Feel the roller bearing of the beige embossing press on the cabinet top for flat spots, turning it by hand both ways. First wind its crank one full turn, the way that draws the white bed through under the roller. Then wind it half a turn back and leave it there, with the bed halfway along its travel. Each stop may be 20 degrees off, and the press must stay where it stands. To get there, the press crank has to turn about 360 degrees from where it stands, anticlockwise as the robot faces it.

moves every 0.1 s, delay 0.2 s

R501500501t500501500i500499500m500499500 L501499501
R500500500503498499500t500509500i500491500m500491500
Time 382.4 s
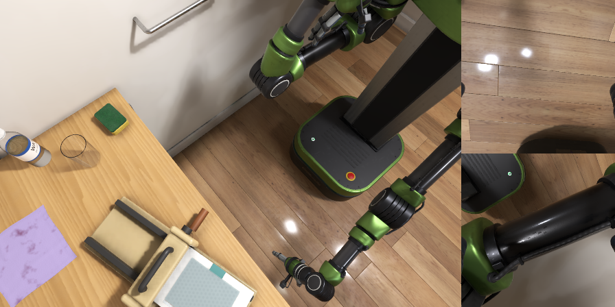C569 R574656403497600495404496474126t500425646i512574647m488574647e529678382 L557809245495600500433496574126t500575645i512426647m488426647e627725292

R499501500507494498500t500512500i500488500m500488500
R498502499513488497500t500511500i500489500m500489500
R496503497519483496500t500510499i500490499m500490499
R492505493526477497500t500511500i500489500m500489500
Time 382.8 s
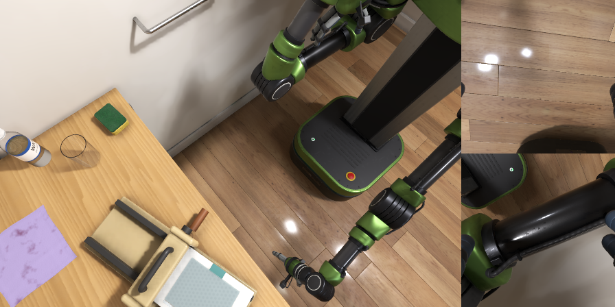C569 R574657403499600501405500468109t500436646i512562647m488562647e532680379 L557809245495600500433496574126t500575645i512426647m488426647e627724292

R488507489532472498500t500511500i500489500m500489500
R484510485536468501500t500512500i500488500m500488500
R481512480537466503500t500511500i500489500m500489500
R478513476537464506500t500511500i500489500m500489500
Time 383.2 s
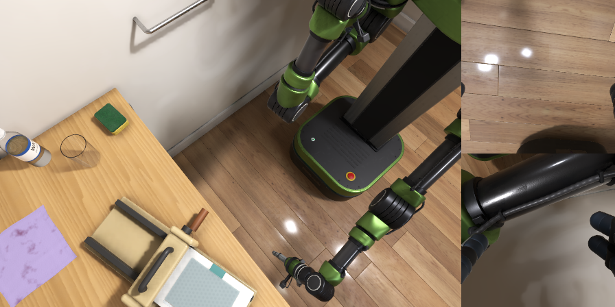C569 R570659401498594534418518445084t500449646i512550647m488550647e549694364 L557809245495600500433496574126t500575645i512426647m488426647e627724292

R475514472536464508500t500511500i500488500m500488500
R472516469535463511500t500507500i500494500m500494500
R470518466534463513500t500507499i500495499m500495499
R468519463533463514500t500503500i500496500m500496500
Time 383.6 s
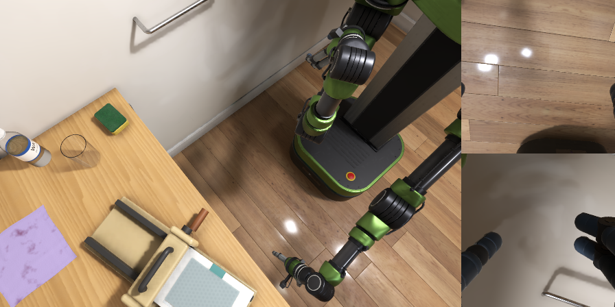C569 R562663393472572564442541429059t500461646i512537647m488537647e573715358 L557809245495600500433496574126t500575645i512426647m488426647e627724292

R467519461533463515500t500506499i500495499m500495499
R465520459532463516500t500514497i500488498m500488498
R464521457531462517500t500504500i500497500m500497500
R462521456531462518500t500498501i500501501m500501501
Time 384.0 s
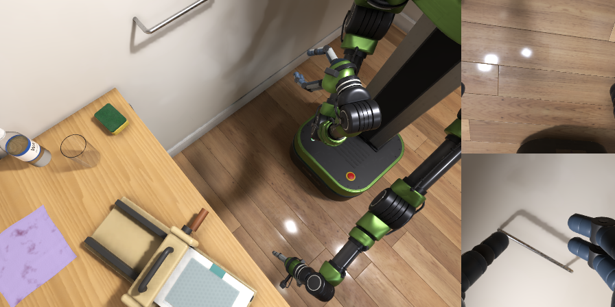C569 R549668381436538566465562430046t500468645i512532646m488532646e590735368 L557809245495600500433496574126t500575645i512426647m488426647e627724292

R461521454530462518500
R460520453530462519500
R460520452530462519500
R459520452530461518500
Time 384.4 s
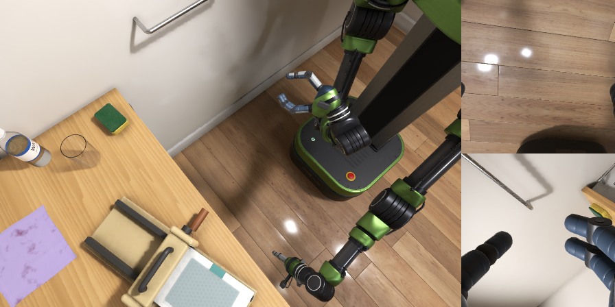C569 R537674367411507544477577441047t500467646i512532647m488532647e596748383 L557809245495600500433496574126t500575645i512426647m488426647e627724292

R459519451530461517500
R460518451529461516500
R462516451528462513500
R463514452528464510500
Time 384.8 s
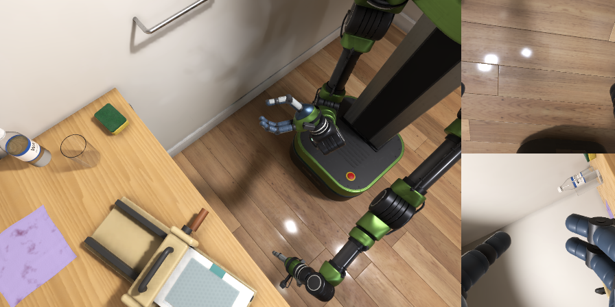C569 R522680347403478494481592464048t500467646i512532647m488532647e599760409 L557809245495600500433496574126t500575645i512426647m488426647e627724292

R465512453527466506500
R466510455527469502500
R466508455528472498500
R472504462525477496500
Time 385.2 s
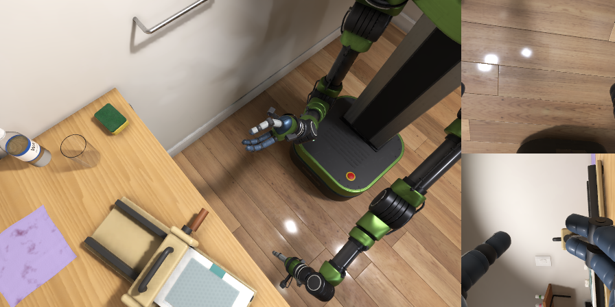C569 R510684330416479450484598487048t500467646i512532647m488532647e596761415 L557809245495600500433496574126t500575645i512426647m488426647e627724292

R478502472519484495500
R484499482514490494500
R487498486511494494500 L501498501
R489498487510495494500
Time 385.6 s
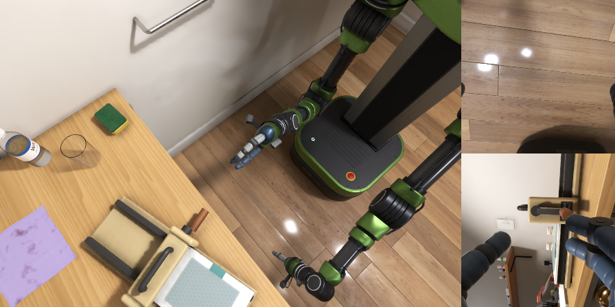C569 R503687318428496431489599505048t500467646i512532647m488532647e589758410 L557809245495600500433496574126t500575645i512426647m488426647e627724292

R490499487510495494500
R488498480513494491500
R483498469519492485500
R480497463523493480500
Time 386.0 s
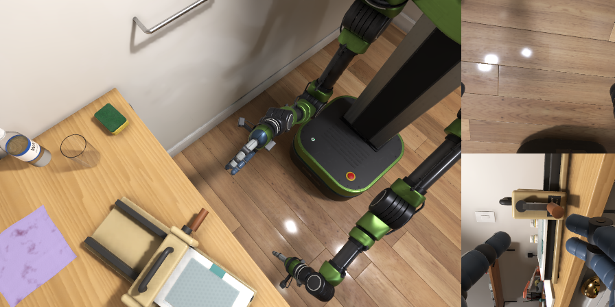C569 R499687312433512426496598519048t500467646i512532647m488532647e581754404 L557809245495600500433496574126t500575645i512426647m488426647e627724292

R481497463523495478500
R485497470520498480500
R490496478516500484500
R494497486511501489500
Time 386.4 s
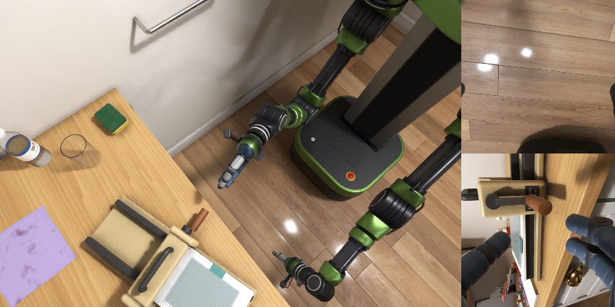C569 R493688300445544429516589542048t500467646i512532647m488532647e567742390 L557809245495600500433496574126t500575645i512426647m488426647e627724292

R497497493
R499498497503500497500
hold
hold
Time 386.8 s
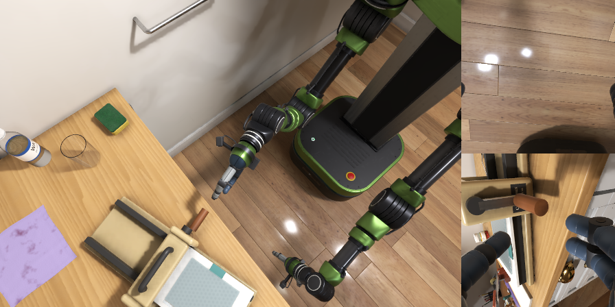C569 R491687297449555434525583550048t500467646i512532647m488532647e563736384 L557809245495600500433496574126t500575645i512426647m488426647e627724292

hold
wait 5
R497505497499501500500t500505500i500495500m500495500
R492511492
R486519484499502499500t500505500i500495500m500495500
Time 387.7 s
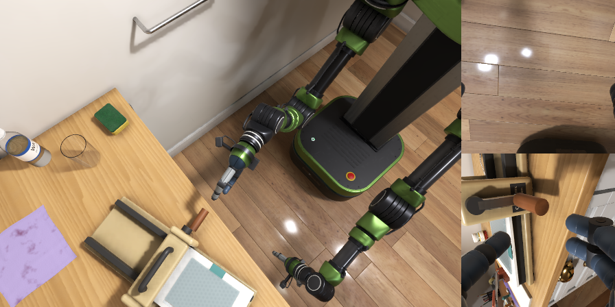C569 R491687296450556434525583550047t500467646i512532647m488532647e563735384 L557809245495600500433496574126t500575645i512426647m488426647e627724292

R482522479499503499500
R479521474t500509497i500493498m500493498
R478517471499503500500t500504499i500497499m500497499
R480511472t500508498i500494499m500494499
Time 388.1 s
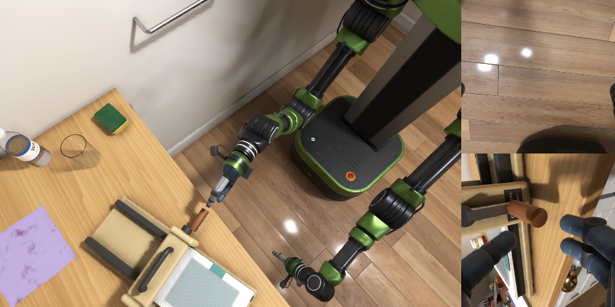C569 R485694290449556435528583549036t500473645i512526647m488526647e563735383 L557809245495600500433496574126t500575645i512426647m488426647e627724292

R484506476t500500501i500500501m500500501
R488502482t500506499i500494499m500495499
R492499487t500512496i500488497m500490497
R496499493t500520492i500483495m500483495
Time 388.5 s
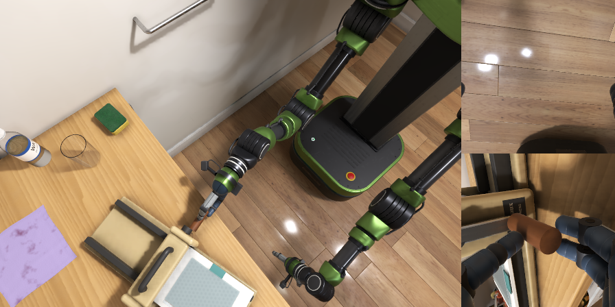C569 R479698281447556436528583548027t500478644i512523646m488522646e561730379 L557809245495600500433496574126t500575645i512426647m488426647e627724292

Rt500513495i500487496m500488497
R500499499t500508498i500487496m500490498
Rt500509497i500485495m500489496
Rt500512496i500483494m500487495
Ri500482494m500486495
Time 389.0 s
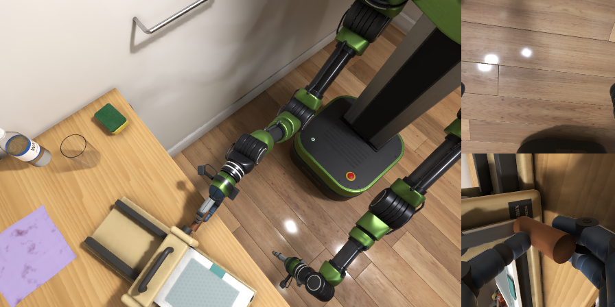C569 R478697280447555435528583548016t500486642i512520646m488518645e560729378 L557809245495600500433496574126t500575645i512426647m488426647e627724292

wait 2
R497499502502500502500
R493499504505500506500
R487497508509500513500
R482495511513500521500
R479490513519500530500
R478486514525500539500
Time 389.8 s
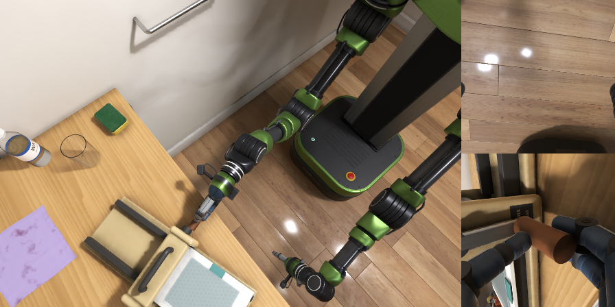C569 R476697281444555438523582552016t500486642i512520646m488518645e560729378 L557809245495600500433496574126t500575645i512426647m488426647e627724292

R479480513529500545500i500482493m500484494
R481476512531500549500
R485473509531500551500
R489470507532500552500
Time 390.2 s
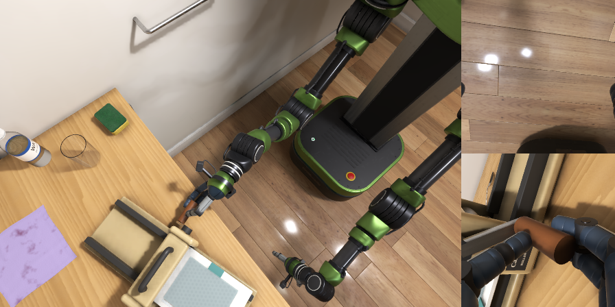C569 R469694285425544450493569572016t500486642i512520646m488519646e559729379 L557809245495600500433496574126t500575645i512426647m488426647e627724292

R494469504532500552500
R498467501532500552500
R503468498532500552500
R507469496532500553500t500510497m500483493
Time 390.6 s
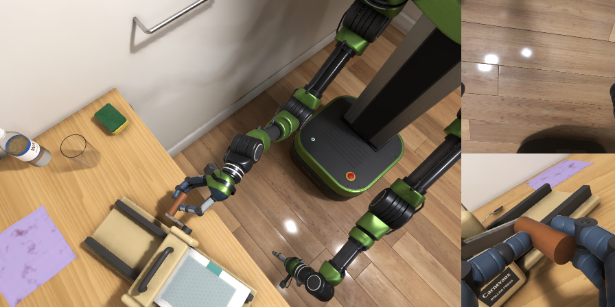C569 R465685288409512461465526590016t500486642i512520646m488519646e559729379 L557809245495600500433496574126t500575645i512426647m488426647e627724292

R512471493532500553500
R515473490532500552500
R519477488533500552500
R522481486533500552500
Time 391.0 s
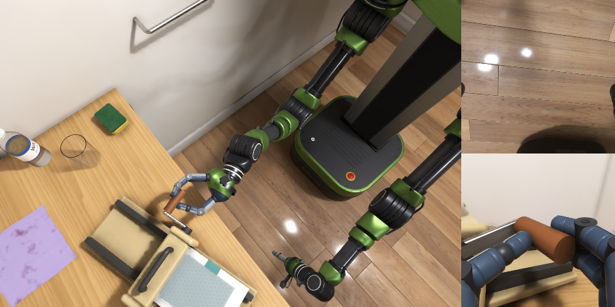C569 R467674287415469457469463587016t500486642i512520646m488519646e559730380 L557809245495600500433496574126t500575645i512426647m488426647e627724292

R524487484533500552500
R525492483532500552500
R526497483532500552500
R526502483532500552500
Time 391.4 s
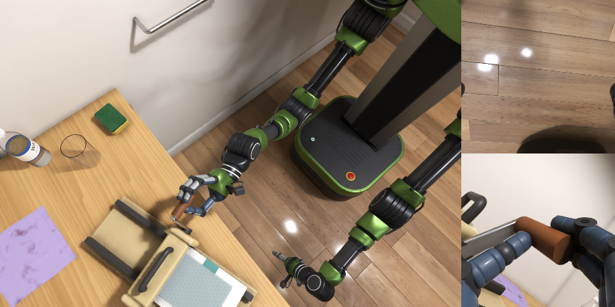C569 R473668283437448442498427568016t500486642i512519646m488519646e558729380 L557809245495600500433496574126t500575645i512426647m488426647e627724292

R525508484533500552500
R523513484533500552500
R520517486533499552500
R518521488533499552500
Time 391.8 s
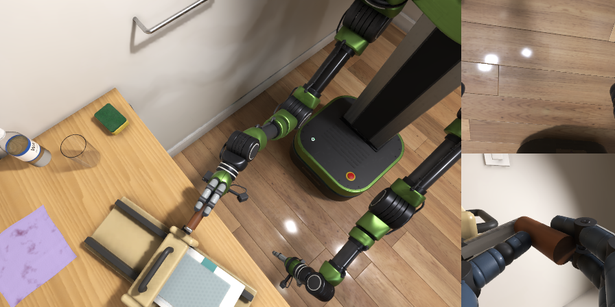C569 R482668277472448419550420534016t500486642i512519646m488519646e558729380 L557809245495600500433496574126t500575645i512426647m488426647e627724292

R514525490533499552500
R511528492533500552500
R506529495533500551500
R502530498533500551500
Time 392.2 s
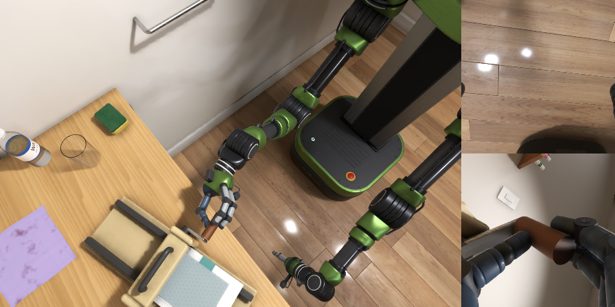C569 R489675273496474403588454509016t500486642i512519646m488519646e557728380 L557809245495600500433496574126t500575645i512426647m488426647e627724292

R497530501533499551500
R493530503533499552500t500509497m500482492 L501499501
R488527506533499552500
R485525508532500551500
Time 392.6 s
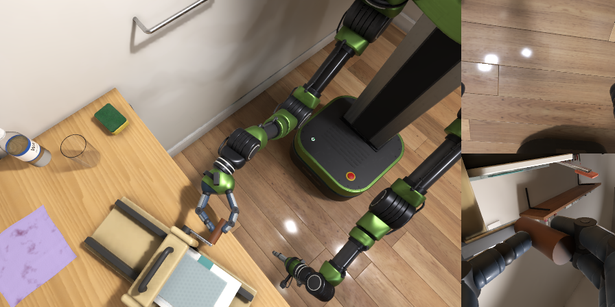C569 R490686272500512401600508501016t500486642i512519646m488519646e557728380 L557809245495600500433496574126t500575645i512426647m488426647e627724292

R481521511531500549500
R478517513529500545500
R477513514524500537500
R477509513518500528500
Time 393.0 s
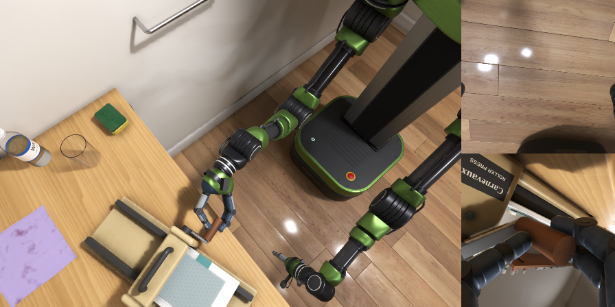C569 R486693274486540409584554511016t500486642i512519646m488518646e558728379 L557809245495600500433496574126t500575645i512426647m488426647e627724292

R481505511513500519500
R484502509508500513500
R489500507505500507500
hold
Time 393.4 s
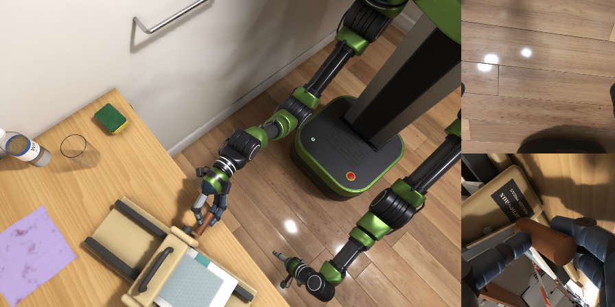C569 R479697279469553421559576528016t500486642i512519645m488519646e557728380 L557809245495600500433496574126t500575645i512426647m488426647e627724292

R495499503
Rt500508498i500485494m500480491
hold
hold
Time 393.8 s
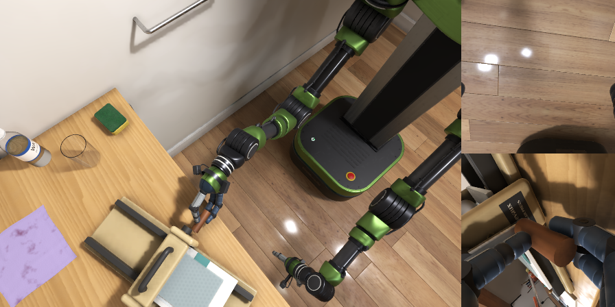C569 R478698280466554423555578530016t500486642i512518645m488520646e557728380 L557809245495600500433496574126t500575645i512426647m488426647e627724292

R500499500498501497500
R504498497496501493500
R510496493492500486500
R517494489487500479500
R521489487481499469500 L501499501
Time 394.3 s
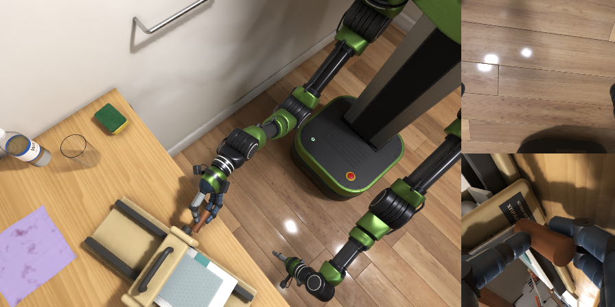C569 R478698280467553422557577528016t500485643i512518645m488520646e557728380 L557809245495600500433496574126t500575645i512426647m488426647e627725292

R524485485476499461500 L502499501
R522479485472499455500
R520475487469500451500 L502498501
R516471489468500449500
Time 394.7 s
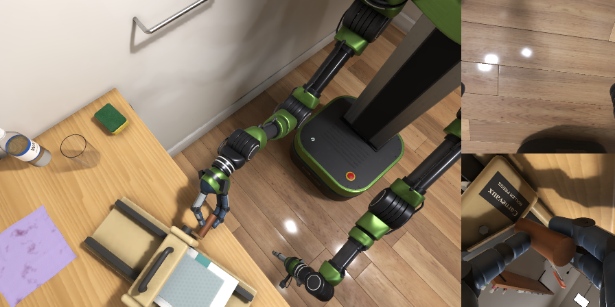C569 R484695275485542411581557513016t500485643i512518645m488519646e558728380 L557809245495600500433496574126t500575645i512426647m488426647e627725292

R511469493467499448500 L500498501
R506468496467499449500
R501468498467499449500
R497469501467499449500 L501499501
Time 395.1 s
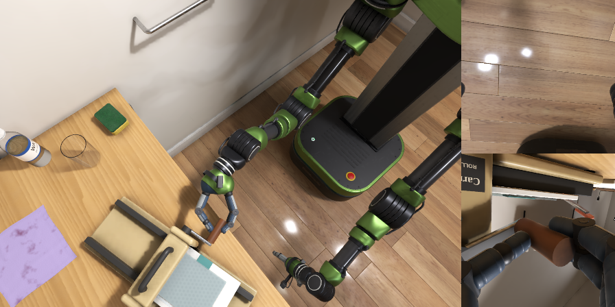C569 R489688272499515401599513501016t500485643i512518645m488519645e558728380 L557809245495600500433496574126t500575645i512426647m488426647e627725292

R493470504467499449500
R489472506467500449500
R485474509467500449500
R481478511467500449500
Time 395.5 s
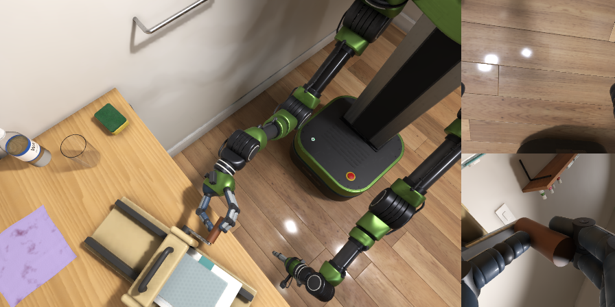C569 R489676272495473404587452509016t500485643i512518645m488519645e558729380 L557809245495600500433496574126t500575645i512426647m488426647e627724292

R479482513468499450500
R479487513471499454500
R480492512474500461500
R484495510480500470500
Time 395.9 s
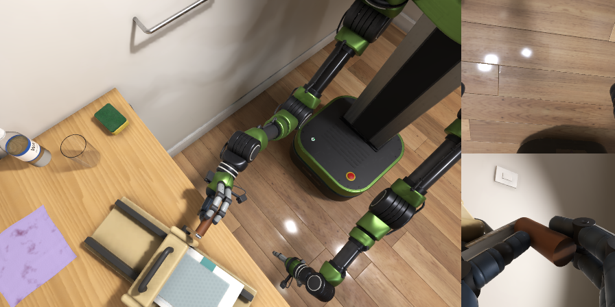C569 R484669275475450417555422530016t500485643i512518645m488519645e558729380 L557809245495600500433496574126t500575645i512426647m488426647e627724292

R488498507485500478500
R492499505491500487500
hold
L500499501
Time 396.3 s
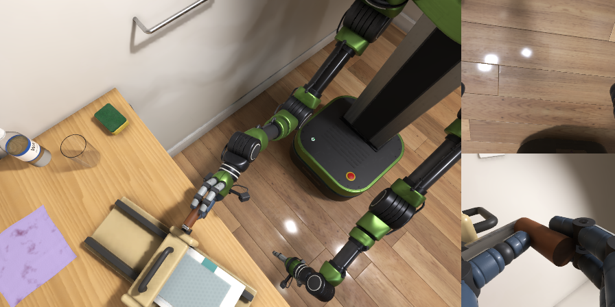C569 R478667279454444431521417552016t500485643i512518645m488519645e558729380 L557809245495600500433496574126t500575645i512426647m488426647e627724292

hold
Ri500486495m500480491
hold
Rt500505499i500493498m500490496
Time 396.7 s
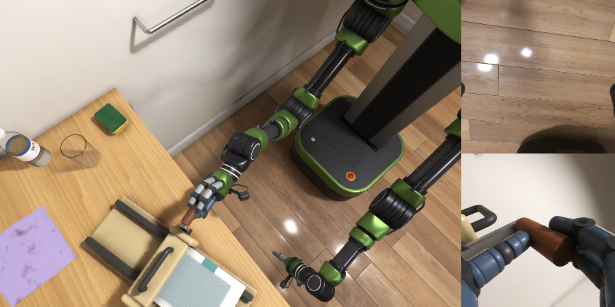C569 R478667280452445432518418554016t500485643i512518645m488519645e558729380 L557809245495600500433496574126t500575645i512426647m488426647e627724292

Rt500501500i500499500m500500501
Rt500498500i500501500m500501500
Rm500501500
Ri500500499m500500499 L501498502
hold
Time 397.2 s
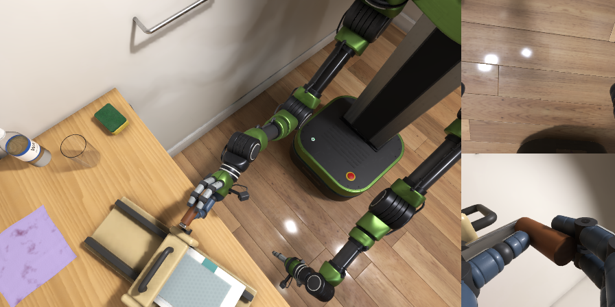C569 R477667280452444432519418554020t500483643i512521646m488521646e558729380 L557809245495600500433496574126t500575645i512426647m488426647e627724292

R501499503t500490501i500508500m500508500
R504499508t500476502i500519500m500520500
R509499515t500470502i500526500m500526500
R514499523t500481501i500517500m500516500
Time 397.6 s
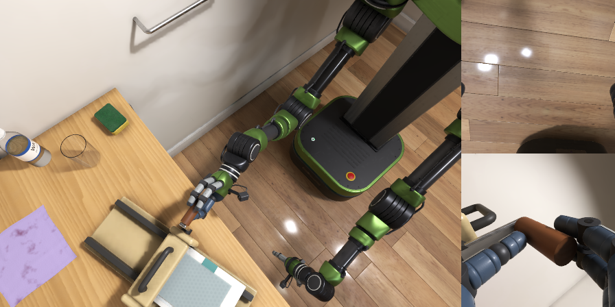C569 R477667280452444433519418554036t500474644i512527646m488528646e558730381 L557809245495600500433496574126t500575645i512426647m488426647e627725292

R520499531t500492500i500507500m500507500
R524499538
R527499543t500501500
R528499546
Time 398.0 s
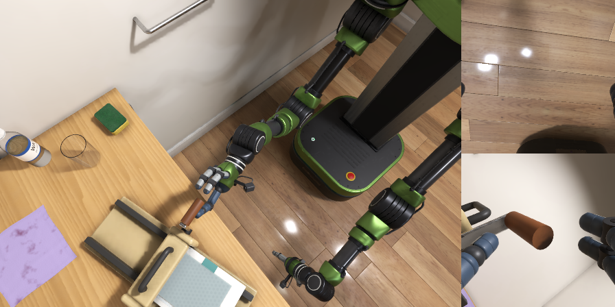C569 R482667287452444433519418554071t500455645i512544646m488544646e561734384 L557809245495600500433496574126t500575645i512426647m488426647e627725292

R527499543
R523499535
R516499525499500500500
R509499514
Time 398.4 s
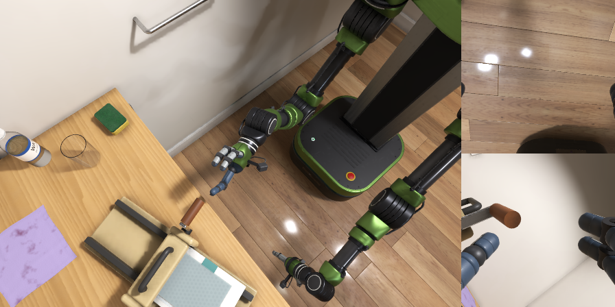C569 R492667302451444433519418554070t500456645i512543646m488544646e567744393 L557809245495600500433496574126t500575645i512426647m488426647e627725292

hold
hold
hold
hold
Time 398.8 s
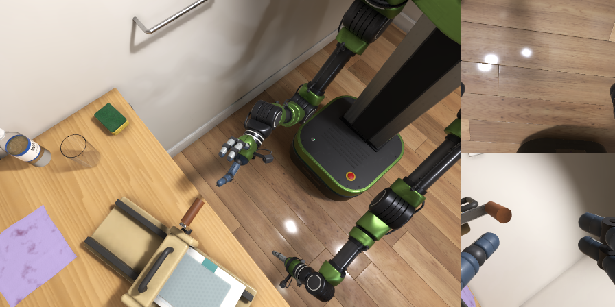C569 R494667306451444433519418555070t500456645i512543646m488544646e568745395 L557809245495600500433496574126t500575645i512426647m488426647e627725292

hold
hold
hold
hold
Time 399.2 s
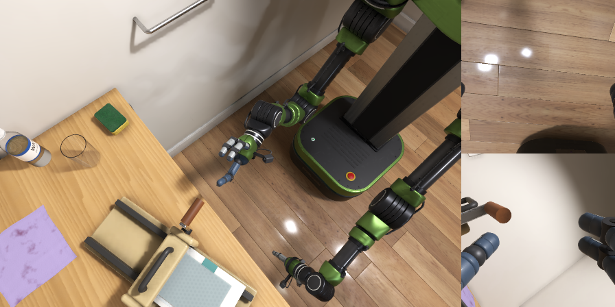C569 R494667306451444433519418555070t500456645i512543646m488544646e568745395 L557809245495600500433496574126t500575645i512426647m488426647e627725292

hold
hold
hold
hold
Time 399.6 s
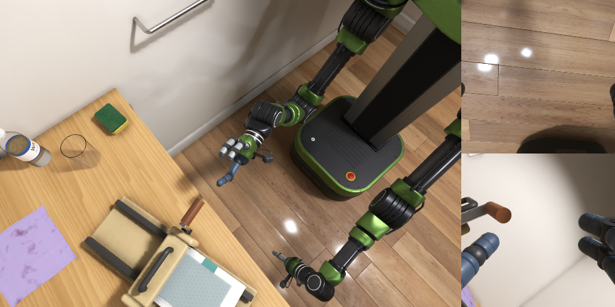C569 R494667306451444433519418555070t500456645i512543646m488544646e568745395 L557809245495600500433496574126t500575645i512426647m488426647e627725292

done
